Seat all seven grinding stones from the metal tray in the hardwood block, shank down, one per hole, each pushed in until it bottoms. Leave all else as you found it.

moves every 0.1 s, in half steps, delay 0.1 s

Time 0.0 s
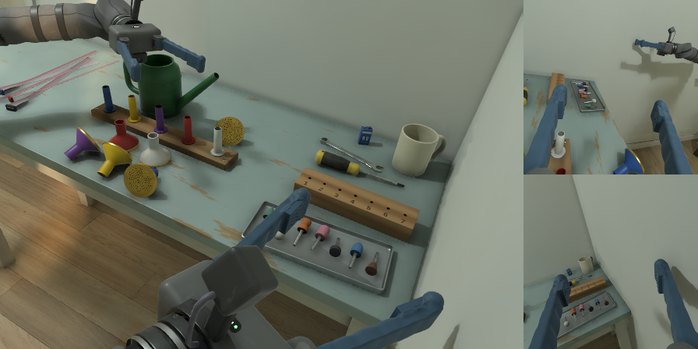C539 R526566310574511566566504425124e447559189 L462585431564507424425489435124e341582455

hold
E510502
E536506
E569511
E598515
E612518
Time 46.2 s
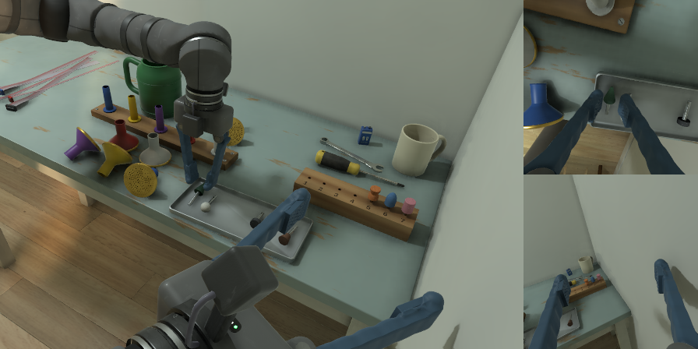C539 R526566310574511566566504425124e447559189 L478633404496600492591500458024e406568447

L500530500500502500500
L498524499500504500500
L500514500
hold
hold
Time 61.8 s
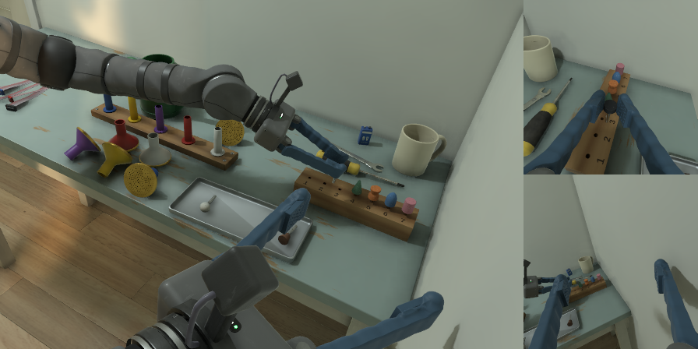C539 R526566310574511566566504425124e447559189 L546615402589540479476504403018e406587435

L517508511493476493500
L509506504498486496500
hold
L501500498
hold
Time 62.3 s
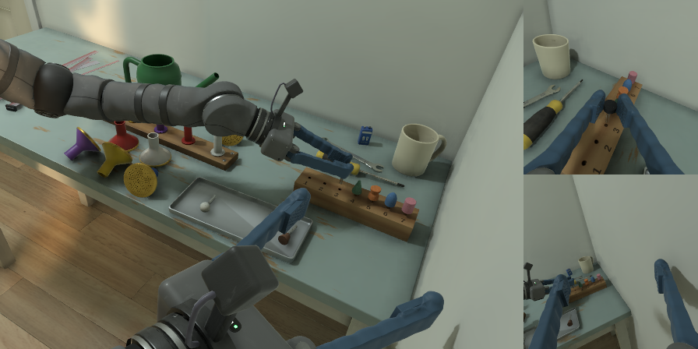C539 R526566310574511566566504425124e447559189 L549616404593536491490501401018e406597425

hold
L500502500
L498508499
L498512499
L497514498
L498514499
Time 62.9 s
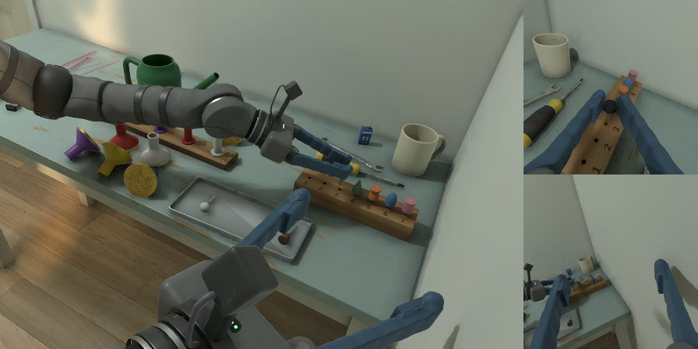C539 R526566310574511566566504425124e447559189 L549617404593536491490501401018e406597424

L500512500
L503510499
L504508501
L503508499
L502508501
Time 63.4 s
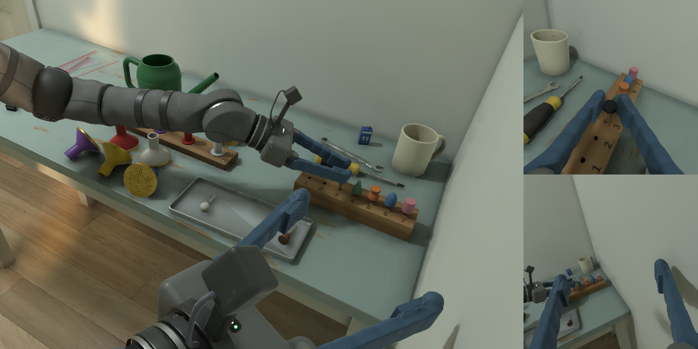C539 R526566310574511566566504425124e447559189 L549619404593536491490501401018e406598424

L500508500
L500510500
L500512500
L500512500
L500514500
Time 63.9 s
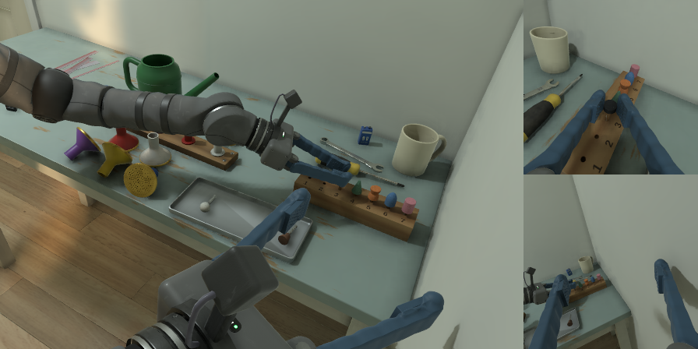C539 R526566310574511566566504425124e447559189 L549621404593536491490501401018e406598423

L500514500
L500514500
L500514500
L500514500
L500516500
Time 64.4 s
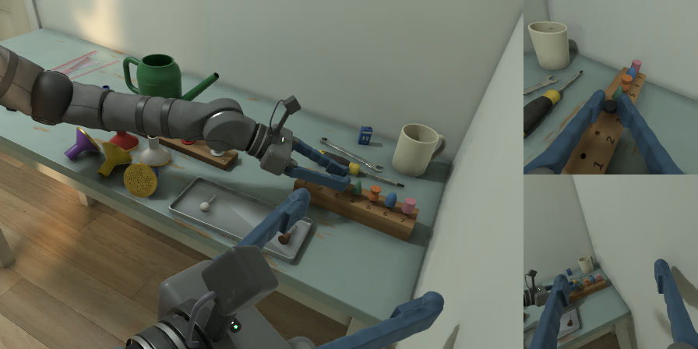C539 R526566310574511566566504425124e447559189 L549625404593536491490501401018e406599422

L500516500
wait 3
L500504500
L500500500500500500510
L500500500500500500508
hold
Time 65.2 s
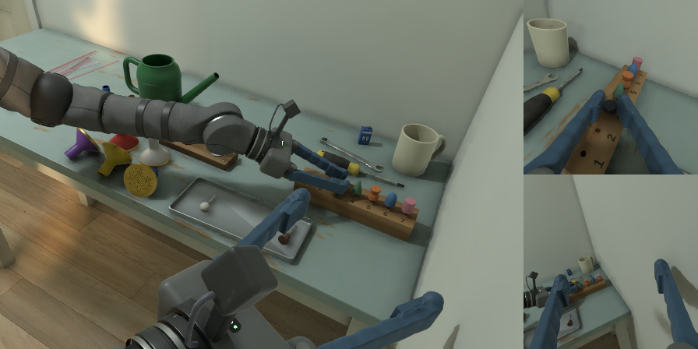C539 R526566310574511566566504425124e447559189 L549626404593535491490501401018e406600421

hold
L498496499
L488484499
L477468502500502500500
L464456500503508502500
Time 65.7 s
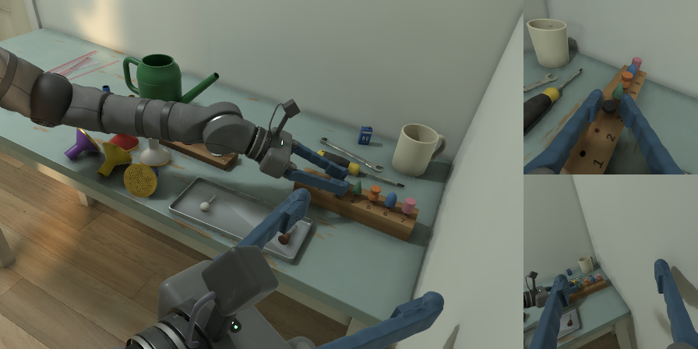C539 R526566310574511566566504425124e447559189 L548625404593535491490501401026e404600422

L458450494507518504500
L458458486514530507500
L462470481519540511500
L467484478525550512500
L470494477532556514500
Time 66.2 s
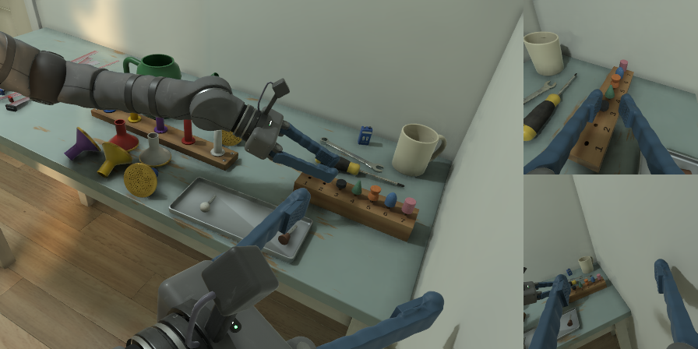C539 R526566310574511566566504425124e447559189 L541617402590539481476507403026e401593434

L472500477537558513500
L472502474540558512500
L474504470544556513500
L474508468546556514500
L475510466549554514500
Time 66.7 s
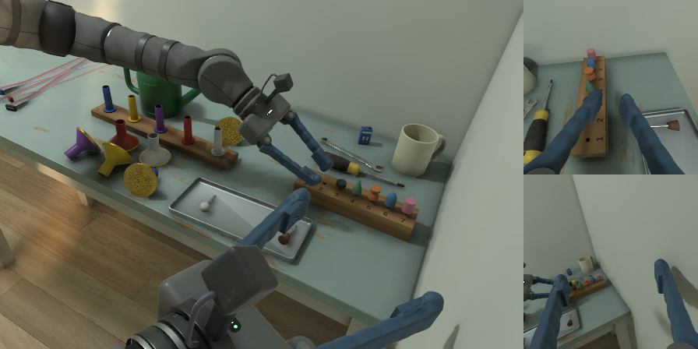C539 R526566310574511566566504425124e447559189 L535617396572556460437529428026e408570445

L475512466550552515500
L476512464550550515500
L475514466552548516500
L476514464554546517500
L475514466554544517500
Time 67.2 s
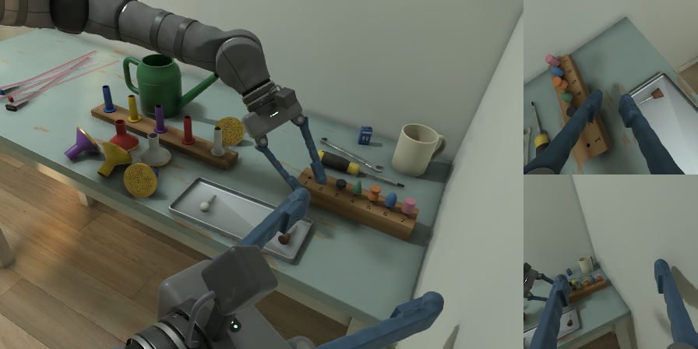C539 R526566310574511566566504425124e447559189 L529619389551577461414541468026e419558441

L476514467555544518500
L475514469555542518500
L478514468557542519500
L479514471556540521500
L482514473558540522500
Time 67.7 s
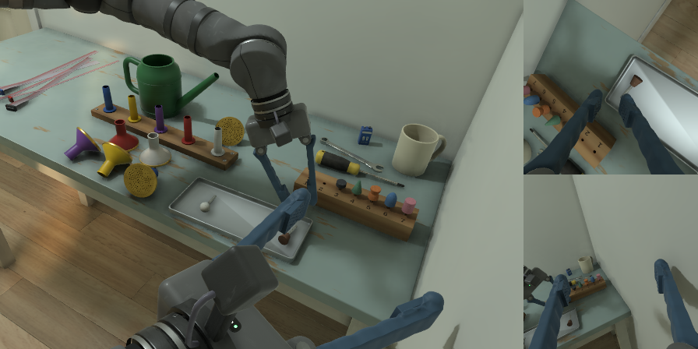C539 R526566310574511566566504425124e447559189 L525622383534592480407536508026e429547432

L481516475556538524500
L484516477552534523500
L485520480547530520500
L488526482539524517500
L488530485530520513500
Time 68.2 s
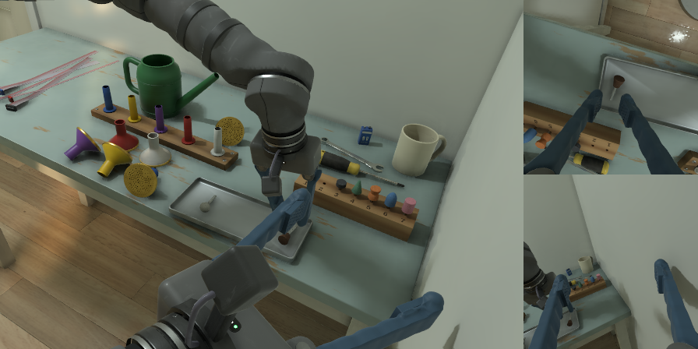C539 R526566310574511566566504425124e447559189 L521626378518598510410512542026e441538413

L492524490518512510500
L496512495
L498504499
hold
hold
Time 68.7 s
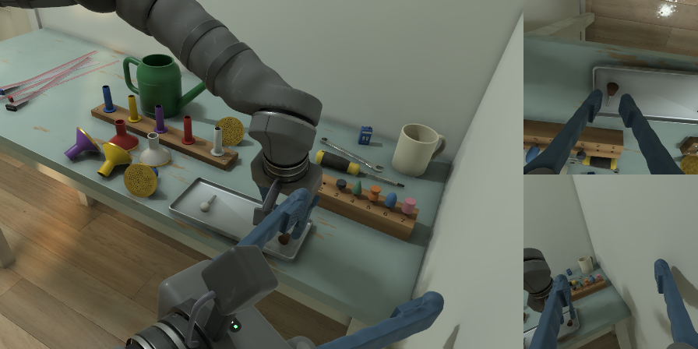C539 R526566310574511566566504425124e447559189 L520630376513597522414500551026e445538404

L500514500
L500526500501502498500
L499534502
L499534502
L500528500500500500500
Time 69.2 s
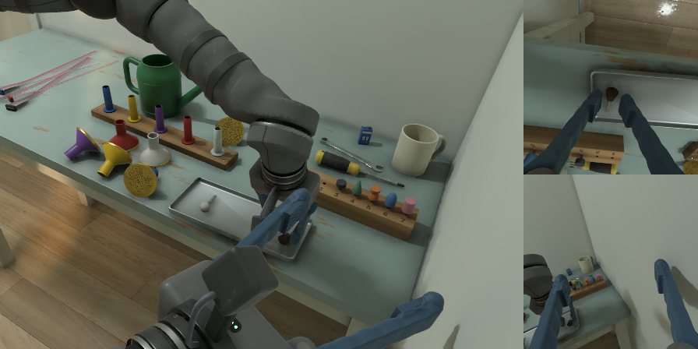C539 R526566310574511566566504425124e447559189 L520634376514597522414500551026e445541403

L500524500
hold
hold
hold
L500500500500500500474
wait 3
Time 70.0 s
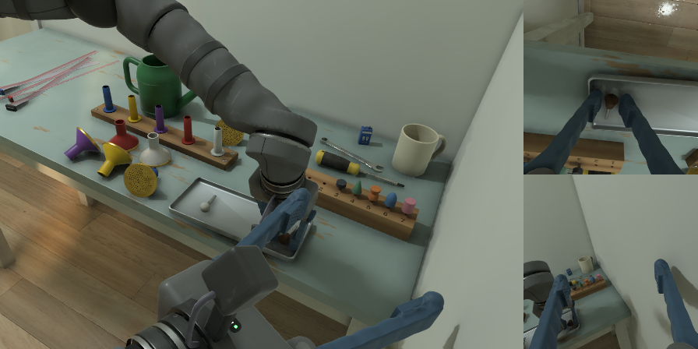C539 R526566310574511566566504425124e447559189 L520637376513597522414500551026e445543402

hold
hold
hold
hold
L500486500
L500468500
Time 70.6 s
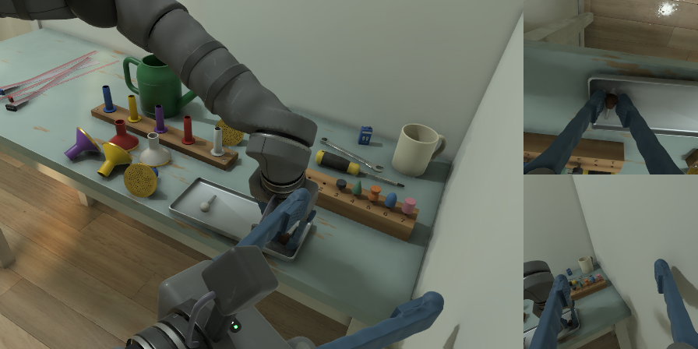C539 R526566310574511566566504425124e447559189 L520637376513597522414500551017e445543402

L504450505493494500500
L508442513484488499500
L513446521473480497500
L517454526463474494500
L520464528454466493500
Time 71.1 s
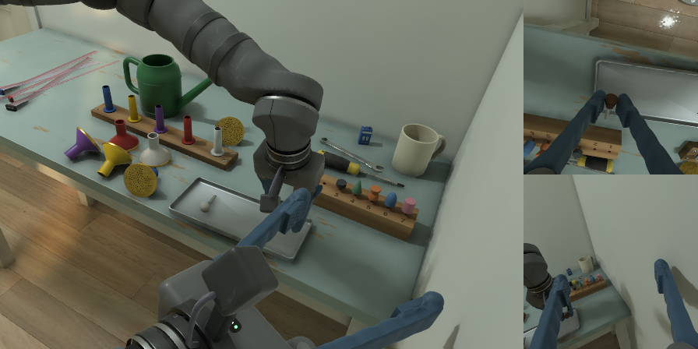C539 R526566310574511566566504425124e447559189 L521627378513598514411506544017e444538407

L521472533448462491500
L524474536445460492500
L525478541443458491500
L527480542442458490500
L528482545442456490500
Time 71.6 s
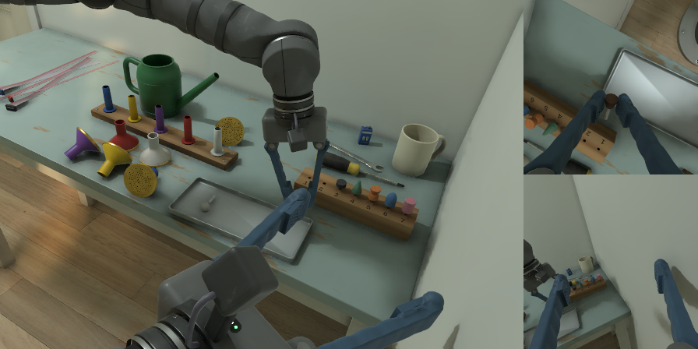C539 R526566310574511566566504425124e447559189 L526622385519596482403521513017e437543422

L529480546442456490500
L531480547443458491500
L529482546443458491500
L529484546445458489500
L529486543443456488500
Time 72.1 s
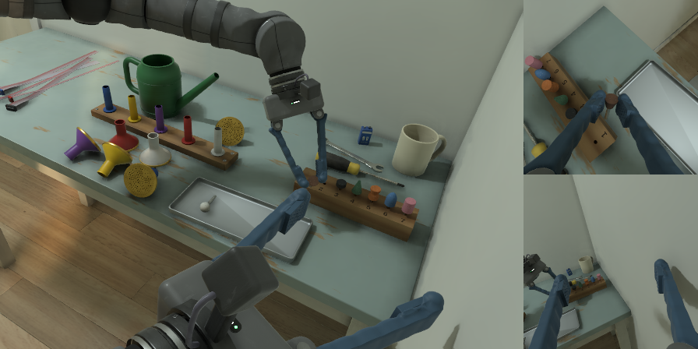C539 R526566310574511566566504425124e447559189 L532618394534581452407524473017e428553433

L529484543443456488500
L527486542442456490500
L525488541443458491500
L522492539448460491500
L521496533452464492500
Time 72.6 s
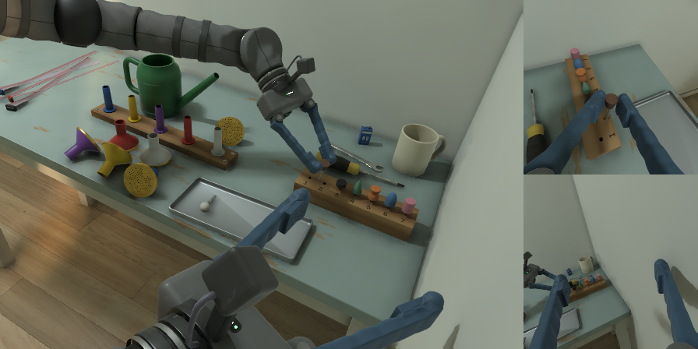C539 R526566310574511566566504425124e447559189 L538615403558553438423509436017e417569438

L517502528461470493500
L513508523470478494500
L509508516482486495500
hold
hold
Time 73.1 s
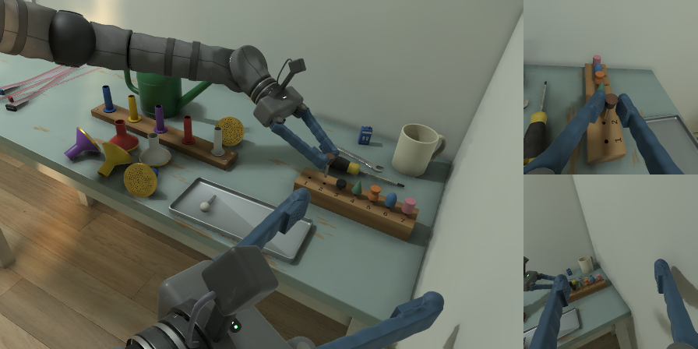C539 R526566310574511566566504425124e447559189 L540616408569538438434498425017e414577437

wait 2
L500502500
L500508500
L499512502
L499514502
L499514502
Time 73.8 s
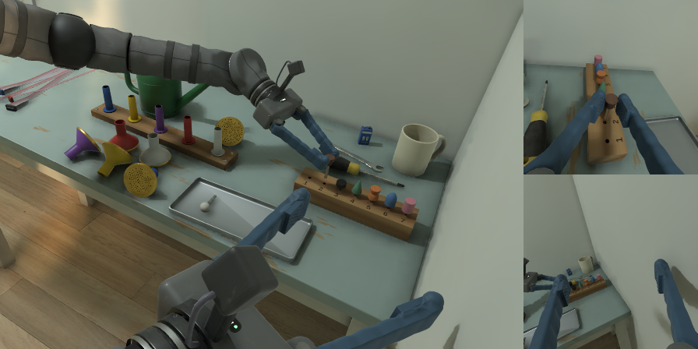C539 R526566310574511566566504425124e447559189 L540617408569538439434498425017e414577436

L498512499
L501512498
L501510498
L502510497
L502508497
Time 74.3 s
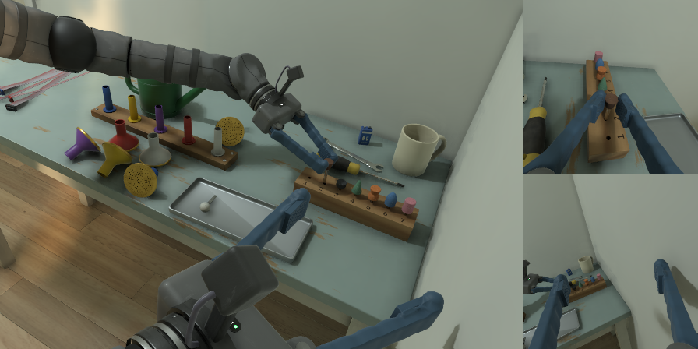C539 R526566310574511566566504425124e447559189 L540619408569538438434498425017e414578435

L501506498
L500508500
L500510500
L500512500
L500512500
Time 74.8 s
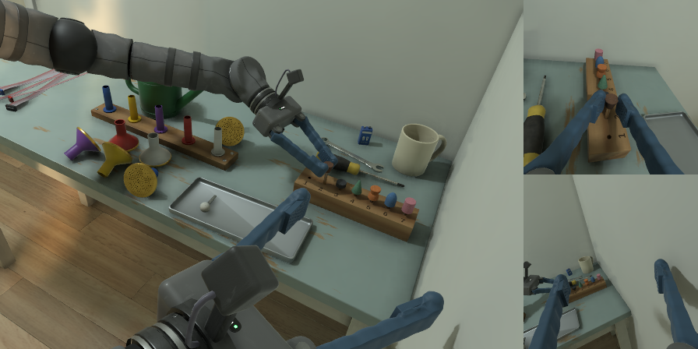C539 R526566310574511566566504425124e447559189 L541621407569538438434498425017e415579434

L500514500
L500516500
L500514500
L500514500
L500514500
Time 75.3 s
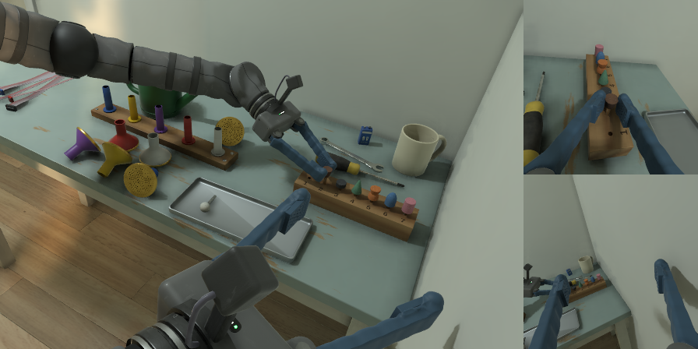C539 R526566310574511566566504425124e447559189 L541624407569538438434498425017e415580433

L500514500
L500516500
hold
hold
L500508500
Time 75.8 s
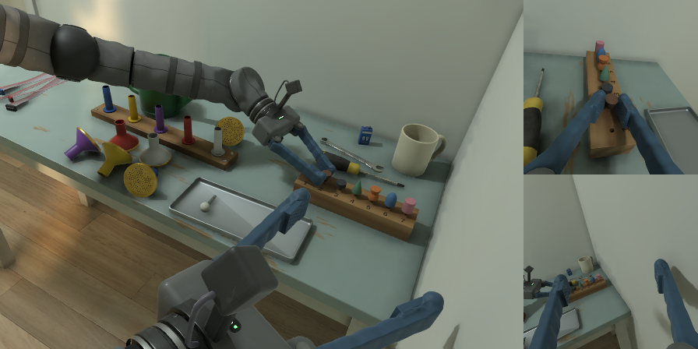C539 R526566310574511566566504425124e447559189 L541626407569537438434498425017e416580431

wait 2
L500504500
L500502500502500501510
L500500500502500501509
hold
L500500500500500500500
hold
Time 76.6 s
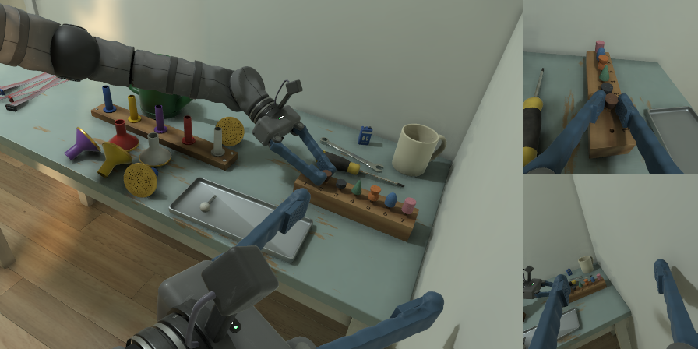C539 R526566310574511566566504425124e447559189 L541626407569538439434498425021e416580431

hold
L499496502
L491484506
L481468514
L466456518506504502500
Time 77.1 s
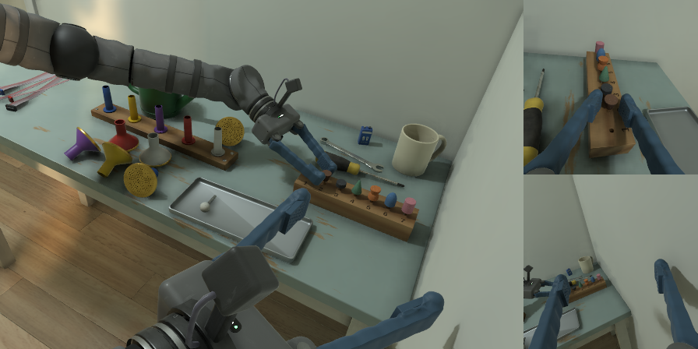C539 R526566310574511566566504425124e447559189 L540624408569538438434498425026e414580433

L453452516515510503500
L444458508527518506500
L438470499535524509500
L436484491543532512500
L435496485550536512500
